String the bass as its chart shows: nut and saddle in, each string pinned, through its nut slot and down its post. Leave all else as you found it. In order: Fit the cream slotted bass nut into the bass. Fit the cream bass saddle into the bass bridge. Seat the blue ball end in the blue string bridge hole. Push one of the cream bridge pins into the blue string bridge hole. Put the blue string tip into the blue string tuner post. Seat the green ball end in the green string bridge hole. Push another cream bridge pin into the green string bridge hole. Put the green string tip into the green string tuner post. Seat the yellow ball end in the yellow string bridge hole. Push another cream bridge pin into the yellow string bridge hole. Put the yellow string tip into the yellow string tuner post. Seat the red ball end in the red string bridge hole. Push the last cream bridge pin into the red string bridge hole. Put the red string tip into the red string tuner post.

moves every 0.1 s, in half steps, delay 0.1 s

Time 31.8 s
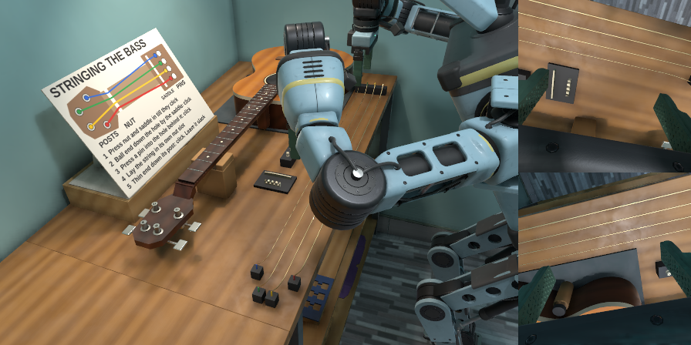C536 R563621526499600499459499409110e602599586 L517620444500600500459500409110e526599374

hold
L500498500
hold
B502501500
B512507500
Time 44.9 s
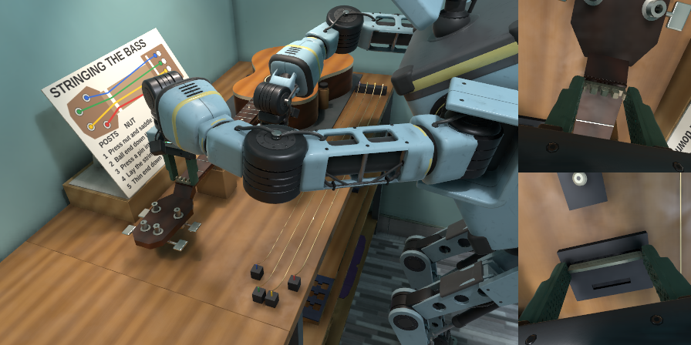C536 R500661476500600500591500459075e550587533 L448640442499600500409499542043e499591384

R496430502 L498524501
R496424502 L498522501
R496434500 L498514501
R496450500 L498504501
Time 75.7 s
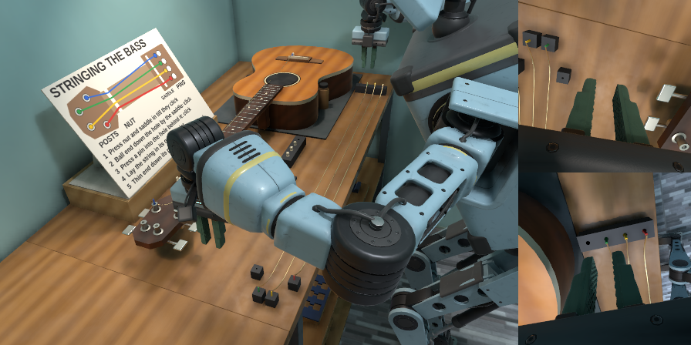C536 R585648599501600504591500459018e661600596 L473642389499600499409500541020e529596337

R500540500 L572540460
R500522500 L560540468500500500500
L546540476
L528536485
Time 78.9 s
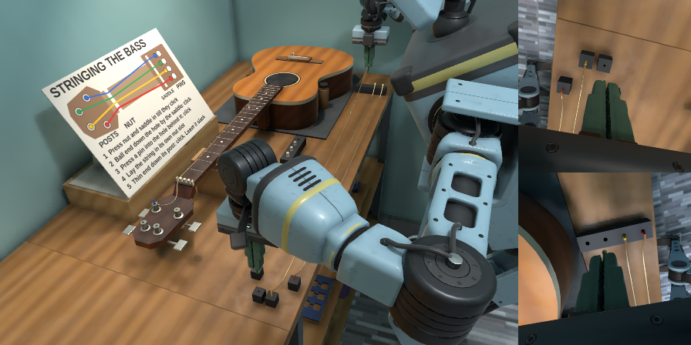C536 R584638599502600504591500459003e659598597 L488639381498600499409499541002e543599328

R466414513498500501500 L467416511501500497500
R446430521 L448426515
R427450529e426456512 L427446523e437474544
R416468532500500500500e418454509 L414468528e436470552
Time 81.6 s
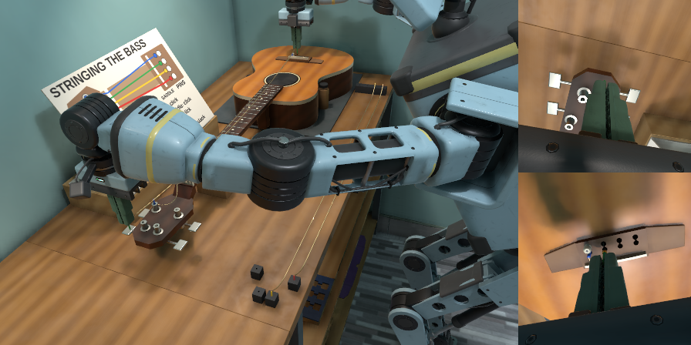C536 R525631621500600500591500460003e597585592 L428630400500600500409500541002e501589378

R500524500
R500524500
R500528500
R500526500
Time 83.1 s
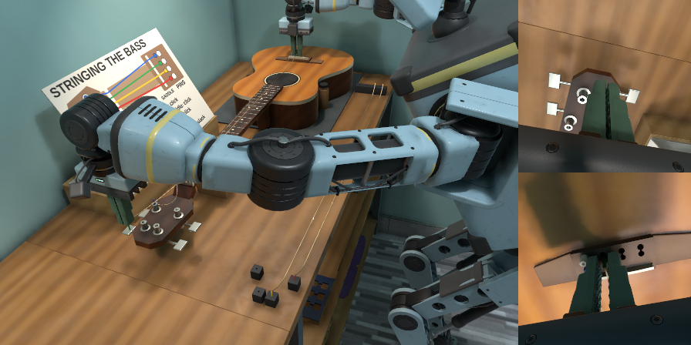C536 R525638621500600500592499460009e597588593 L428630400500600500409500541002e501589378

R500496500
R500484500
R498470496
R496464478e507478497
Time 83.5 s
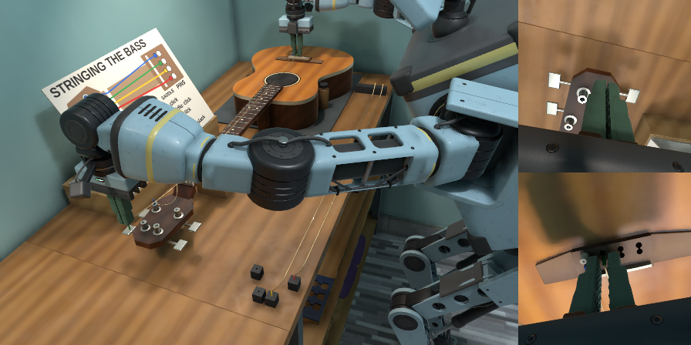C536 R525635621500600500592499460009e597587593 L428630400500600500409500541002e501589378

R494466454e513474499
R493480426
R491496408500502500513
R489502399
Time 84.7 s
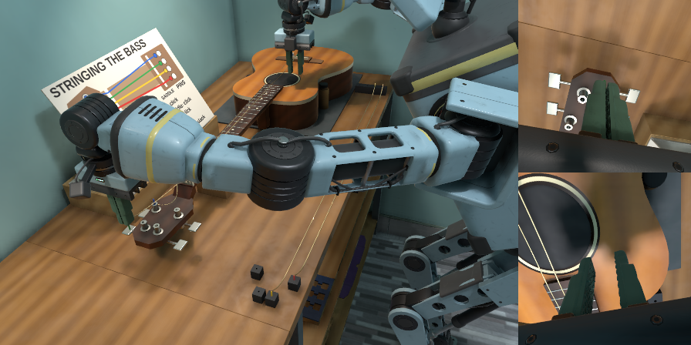C536 R519630559500600500591500459022e591579588 L428630400500600500409500541002e501589378

R490504397
R488502398
R488502398
R489502399
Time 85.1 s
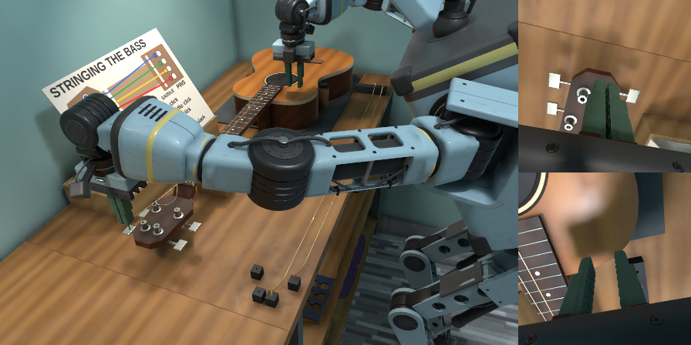C536 R517631536500600500591500459022e581577580 L428630400500600500409500541002e501589378

R489502399
R489506399
R489516404e453494447
R491546427
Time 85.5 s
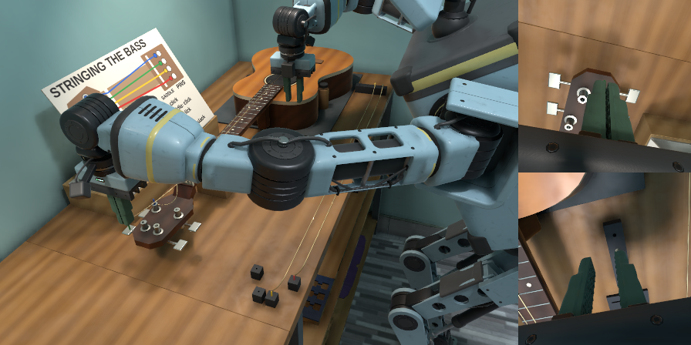C536 R515633514501600500591499459022e570576569 L428630400500600500409500541002e501589378

R495572456
R500580480
R500568496
R500552500
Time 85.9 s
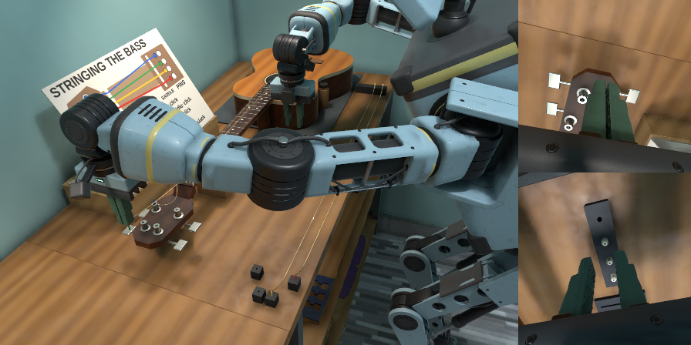C536 R514647508501600500591499459022e565581565 L428630400500600500409500541002e501589378

R500536500
R500518500
R500506500
hold
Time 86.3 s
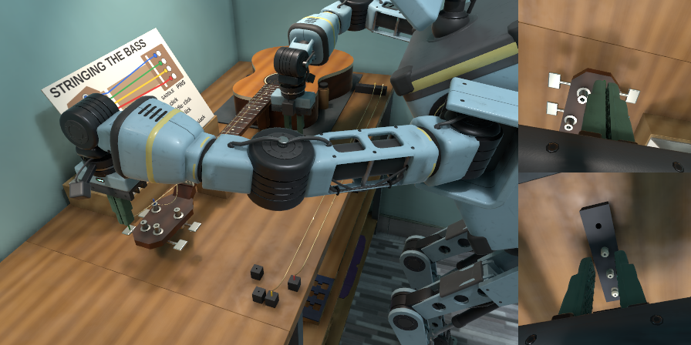C536 R514654508501600500591499459022e564586565 L428630400500600500409500541002e501589378

hold
R500514500501500502496
R500528500
R503530501
R500524500
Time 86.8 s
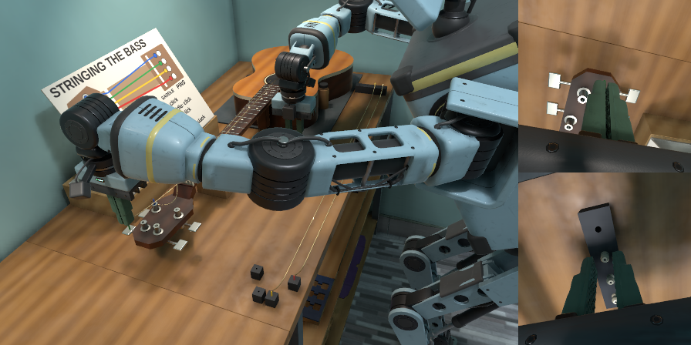C536 R514658508500600500591500459018e564587565 L428630400500600500409500541002e501589378

R500514500
hold
hold
R500500500500500500482
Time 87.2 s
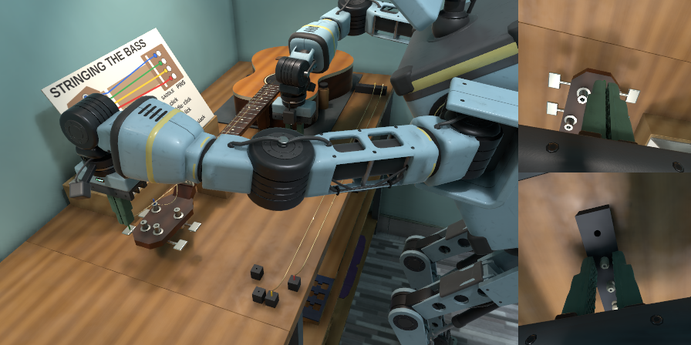C536 R514660508500600500591500459018e564589565 L428630400500600500409500541002e501589378

hold
hold
hold
R500498500
R500484500
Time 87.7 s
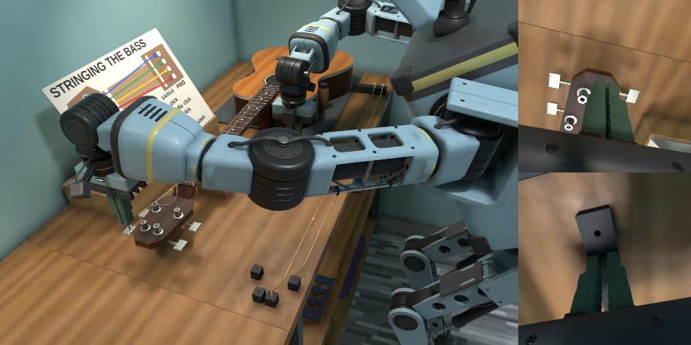C536 R514660508500600500591500459008e564589565 L428630400500600500409500541002e501589378

R500468500
R500450500
R500434500
R500416500
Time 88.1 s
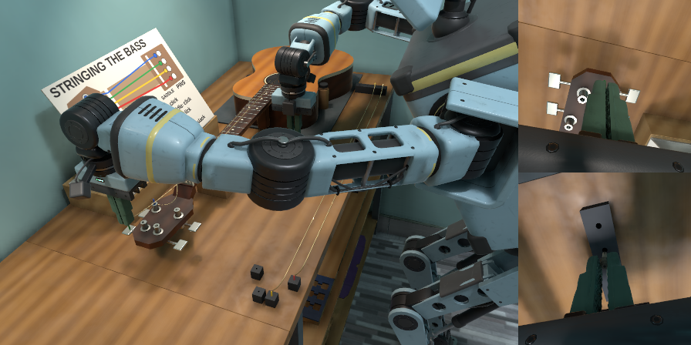C536 R514649508500600500591500459008e565584566 L428630400500600500409500541002e501589378

R500404504e514446498
R502402519
R504412538
R507444567
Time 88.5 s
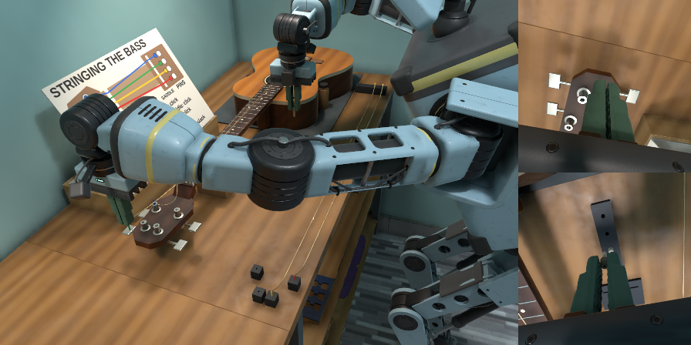C536 R515629512499600500591500459008e570573567 L428630400500600500409500541002e501589378

R509476592
R511494605
R512498607
R514498606
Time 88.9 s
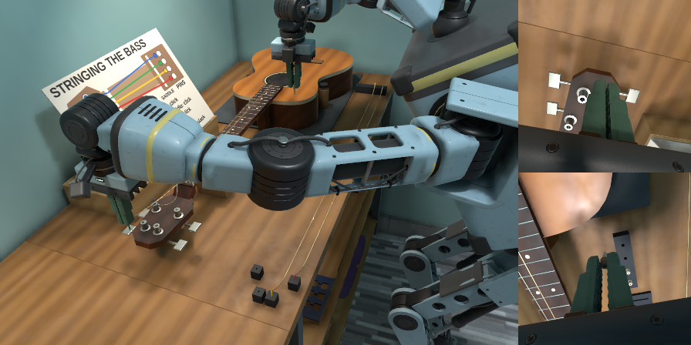C536 R516625531500600500591500459008e578574576 L428630400500600500409500541002e501589378

R513498604
R511498605
R511498605
R512498607e540506525
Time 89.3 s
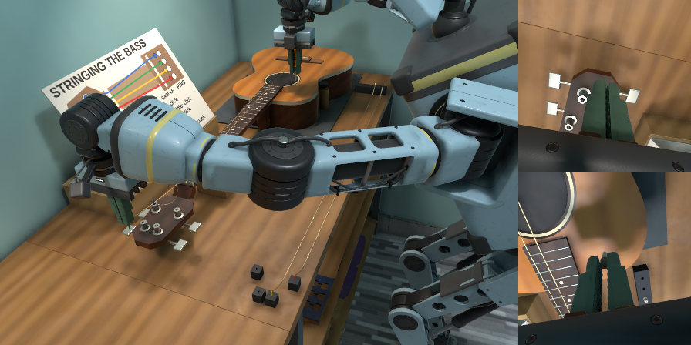C536 R519625555500600500591500459008e588577586 L428630400500600500409500541002e501589378

R511498605e536504521
R511498605500500500500e530506517
R513500604
R511498605
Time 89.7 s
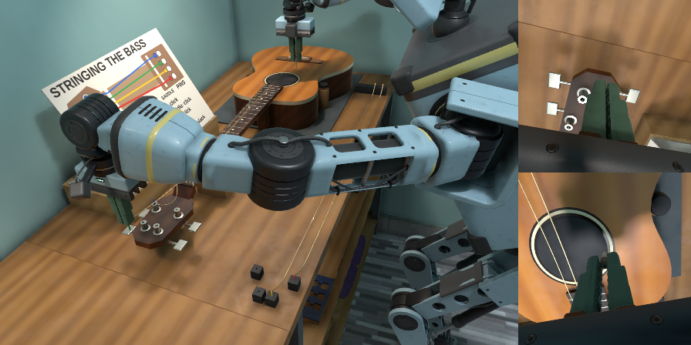C536 R521624579500600499591500459008e597579591 L428630400500600500409500541002e501589378

R512496607502500499500
R512498607
R511498605
R510498599
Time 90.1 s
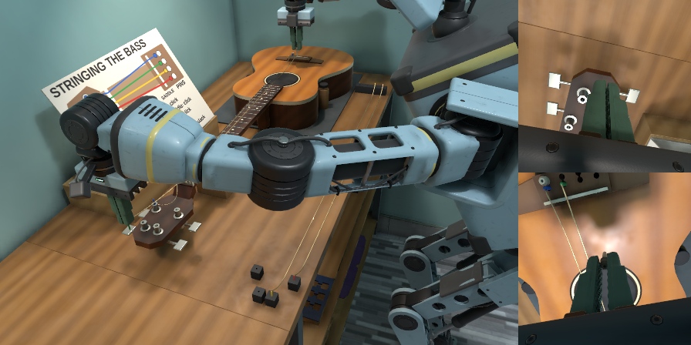C536 R524624603500600500591500459008e600581593 L428630400500600500409500541002e501589378

R508500589
R506510570
R505520548
R502524523500500500500
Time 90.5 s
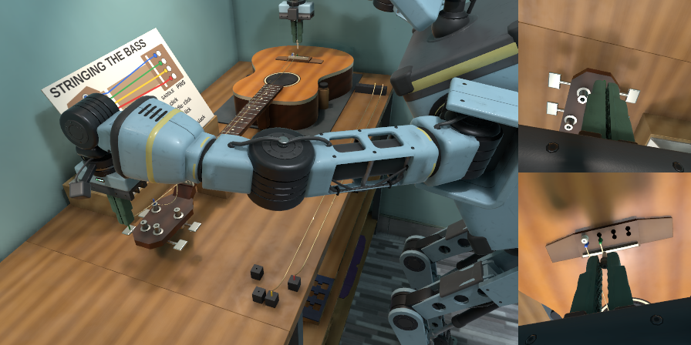C536 R526625620500600500591500459008e597582592 L428630400500600500409500541002e501589378

R499520507
R498512501
hold
hold
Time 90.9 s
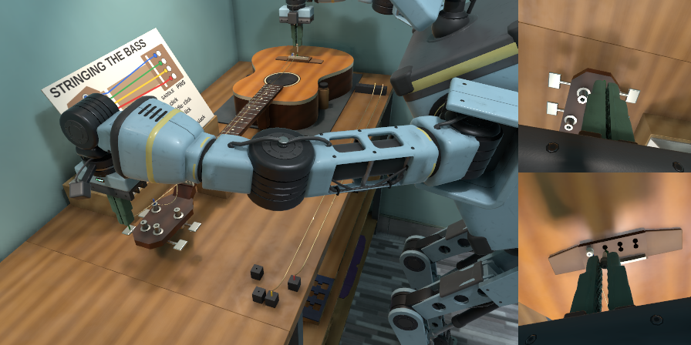C536 R526629623500600500591500459008e596584592 L428630400500600500409500541002e501589378

hold
R499510498
R501522497
R502526499
R501524502
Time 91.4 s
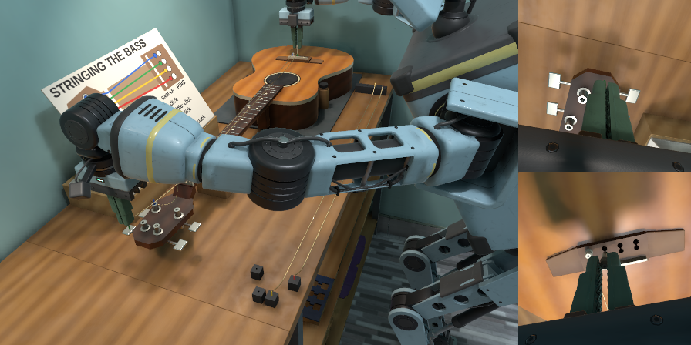C536 R526631622500600500591500459008e596585592 L428630400500600500409500541002e501589378

R500524500
R500526500
R500530500
R500528500
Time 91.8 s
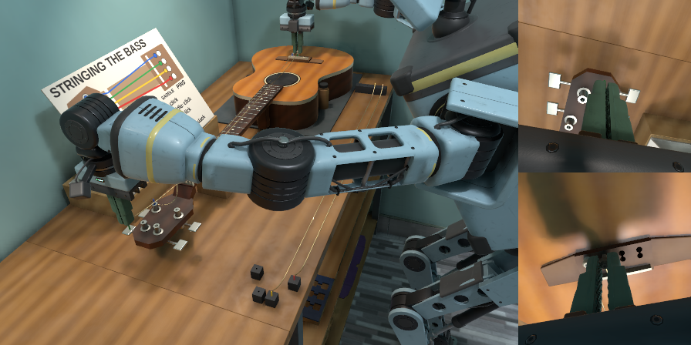C536 R526636622500600500591500459008e597588593 L428630400500600500409500541002e501589378

R500526500
hold
hold
R500508500
R500500500499500498510 L499502503
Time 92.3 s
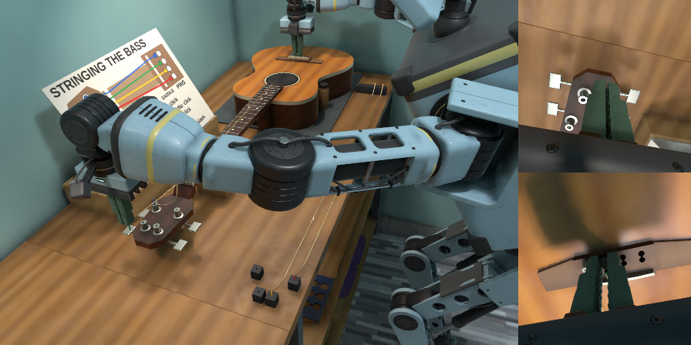C536 R526638622500600500591501459008e597588593 L428630400500600500409500541002e501589378

R500500500500500500503 L499510503
R500498500 L502518504
R498496501 L503522507
R499492498 L503522512
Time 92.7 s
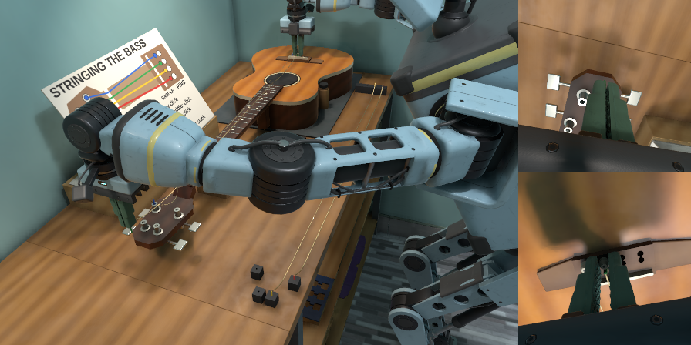C536 R526637622500600500591500459011e598588593 L428634401500600500409500541002e501591377

L507514515
L509506520
L511502524
L509500524
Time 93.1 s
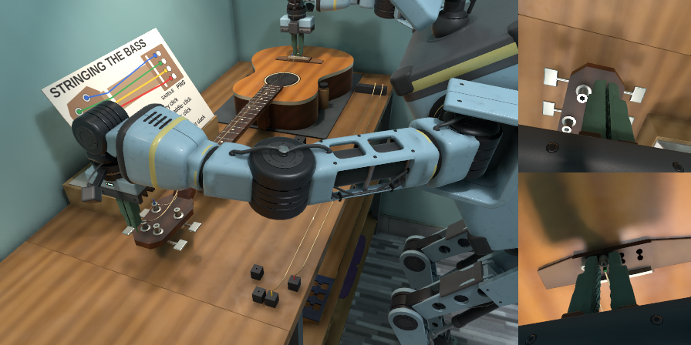C536 R526637622500600500591500459011e598588593 L430636404500600500409500541002e501592376

L506500523
L503502525
L498500525
L497502521
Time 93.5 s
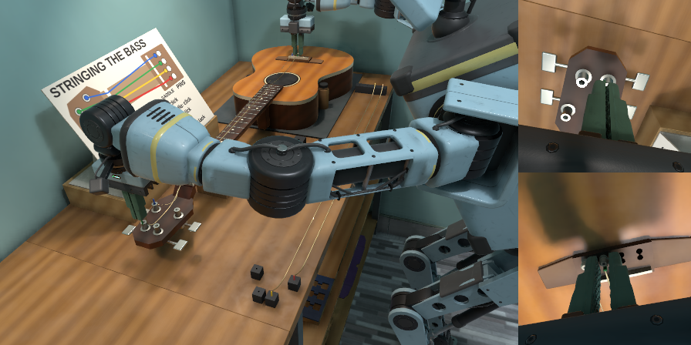C536 R526637622500600500591500459011e598588593 L431636410500600500409500541002e500592379

L497508512
L498518505
L500522500
L500522500
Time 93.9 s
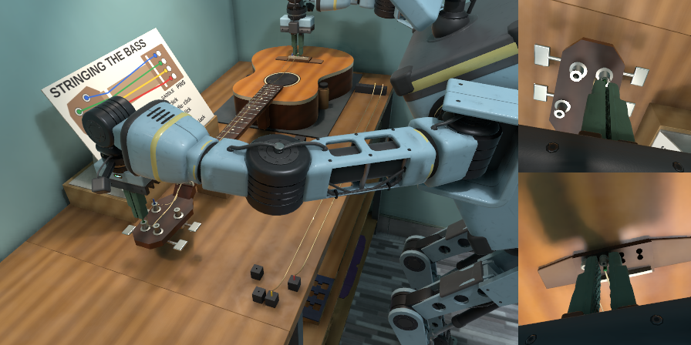C536 R526636622500600500591500459011e598588593 L430638412500600500409499541002e500593380

L500526500e502502495
L500526500e497502499
Re497494497
L499516498
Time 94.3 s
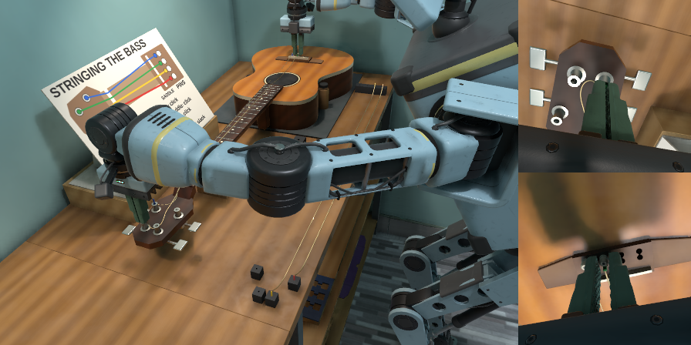C536 R526636622499600500591501459011e598588593 L430641412499600500409499541002e500594379

L499516498499500498500
hold
R498498501499500498500 L499514498
R500484500 L499508498
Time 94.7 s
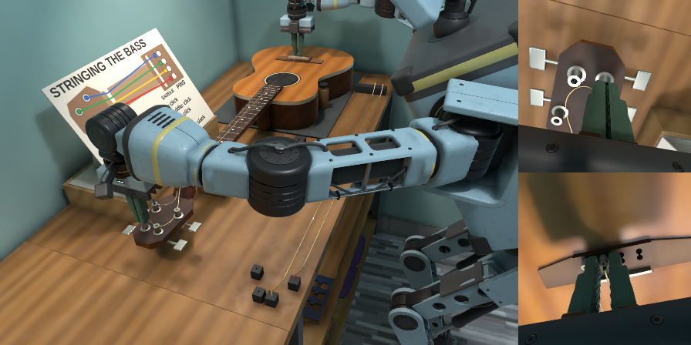C536 R526636622500600500591500459011e598588593 L430641412499600500409499541002e500594379

R504470498 L499502498499500498510
R524466489 L500500500
R550472479500500500507 L500496500
R574484470e592492528 L501482502
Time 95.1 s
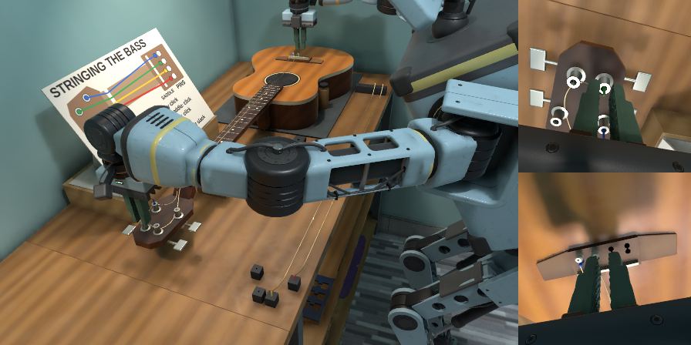C536 R529631621500600500591500459011e600585594 L430641412501600500409500541012e500593380

R591498463502500499500e605500527 L504470498
R598504459e609510521 L517468490
R600506459e605516513 L536472479500500500508
R599504457499500498500 L557482467
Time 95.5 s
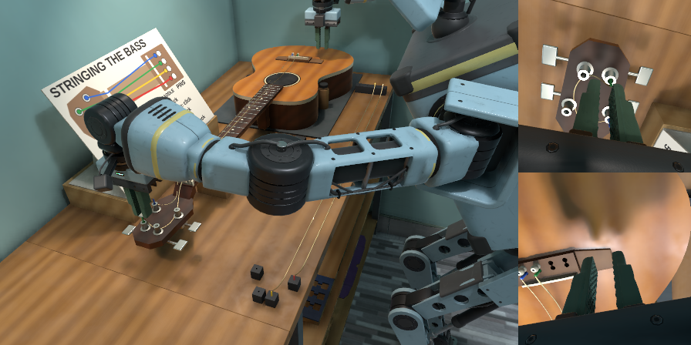C536 R552630612500600502591501459018e628587600 L434634410500600500409500541018e502591374

R599504457 L575496457
R599504457501500497500 L582504453
R597504458 L584508453500500500500
R598508459 L587514454
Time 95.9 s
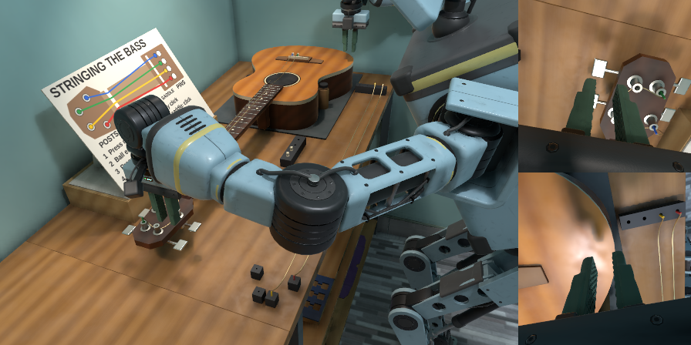C536 R574631603501600503591501459018e649593599 L452634400499600500409499541020e513593354

R594516461499500498500 L585518454499500498500
R572542469 L583524455
R546572481501500497500 L584530457499500498500
R524580489 L582534458
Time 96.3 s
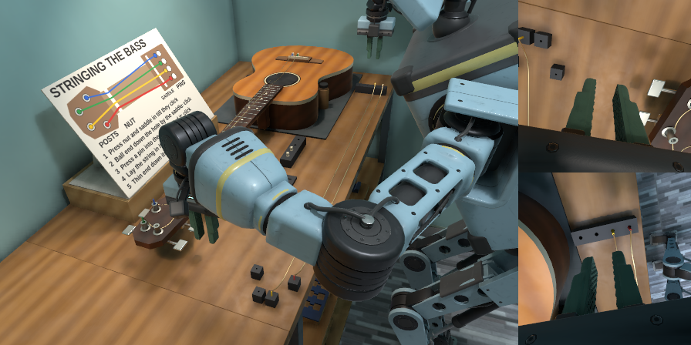C536 R590640596501600504591500459018e665601595 L471639391499600499409499541020e527597339

R507572497 L580536459
R500554500500500500500 L576538460
R500538500 L573536462499500498500
R500518500502500499500 L560536468
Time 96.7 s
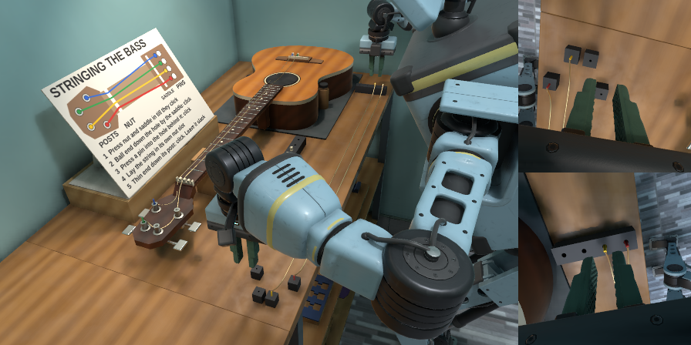C536 R591652596502600504591500459018e667602594 L486646383499600499409500541020e539599330

R502506499 L545536477500500500500
Re501506497 L525534486e526506486
L510528493e510506493
L502516499e501504497
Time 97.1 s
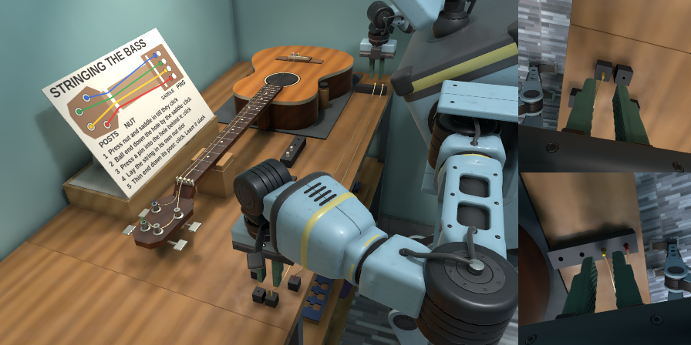C536 R591653596502600504591500459018e667602594 L494654378499600499409500541020e550600325

L500506500498500501500
hold
hold
R498514501500500500497 L500516500500500500496
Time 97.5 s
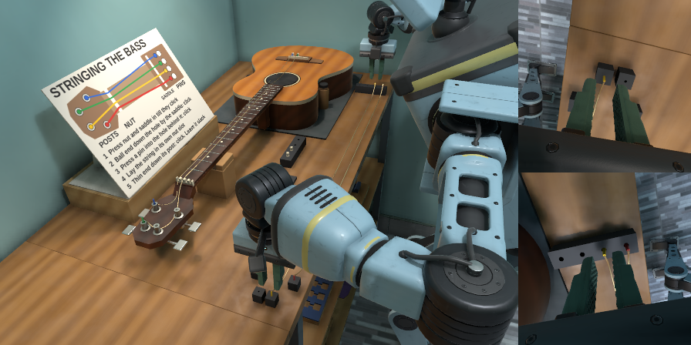C536 R591654596502600504591500459018e667602594 L494655378499600498409500541020e550600325

R498528501 L500532500
R500532500 L500534500
R500528500 L500528500
R502516499 L500516500
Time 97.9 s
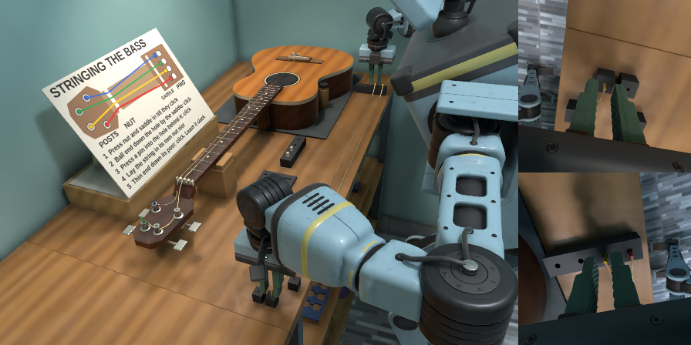C536 R591660596503600504591499459015e667602594 L494662379499600498409500541016e550600325

hold
hold
R500500500501500502485 L500500500500500500484
hold
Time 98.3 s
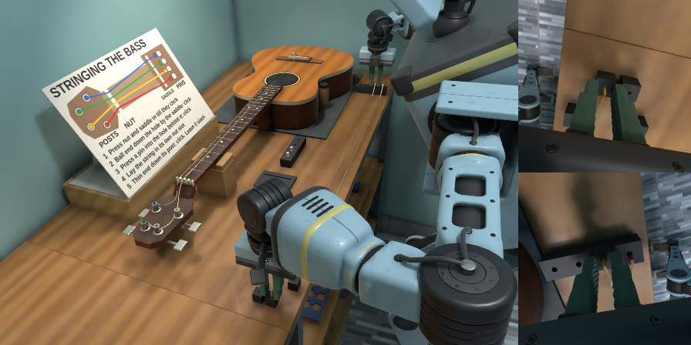C536 R591660596502600505591500459015e667602594 L494662378499600498409500541014e550600325

hold
hold
R500498500 L500498500
R500488500 L500488500
R498476501 L500476500
